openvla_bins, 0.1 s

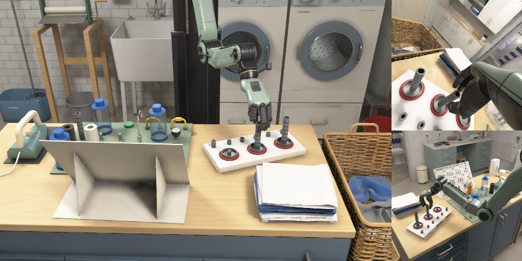R 233 -27 1451, 1 88 48, 27 46 -85, 40, tips 19 27 148, 30 85 150, 9 85 150, -13 48 79. Camera 1725, -2 -86 -51

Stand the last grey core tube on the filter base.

123 121 125 128 129 128 102 128 128 128 128 128 128 128 128 128 128 128 128
